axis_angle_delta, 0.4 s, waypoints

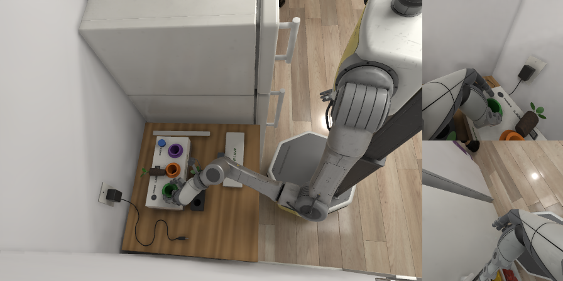R 118 -188 803, 81 51 -29, 8 -58 -81, 104, tips 9 -10 133, 25 112 135, 7 113 135, -11 113 131. L 554 548 1001, 80 1 -60, 3 -100 3, 26, tips 14 -21 134, 16 -80 135, 7 -47 80, -11 -43 71. Base. Camera 182 645 2046, 27 -30 -92, -90 -41 -13

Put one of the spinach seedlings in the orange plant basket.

right position: 0.0 0.0 0.0; thumb: 0.0 0.0 0.0; index: 0.0 0.0 0.0; middle: 0.0 0.0 0.0; ring: 0.0 0.0 0.0
left position: -1.6 0.0 1.2; gripper: 2.7; thumb: 0.0 0.1 0.0; index: 0.0 -0.1 0.0; middle: 0.0 0.0 0.0; ring: 0.0 0.0 0.0
base: 0.0 0.0 0.0
